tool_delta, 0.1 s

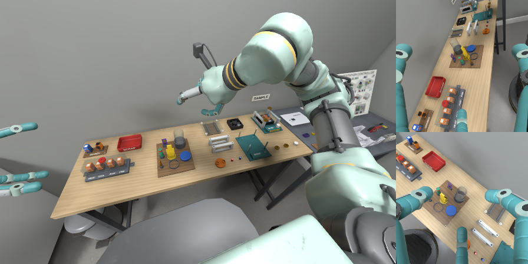R -6 213 362, -53 66 53, 81 22 54, 80, tips 0 -54 147, 39 23 147, -39 23 147. L -373 261 168, 70 42 58, 67 -9 -74, 142, tips 0 82 147, 71 -41 147, -71 -41 147. Base. Camera 583, 0 70 72, 100 0 0

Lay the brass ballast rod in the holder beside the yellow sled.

R463473561493487512481t500509500i490494500m510494500 L500500500500500500500
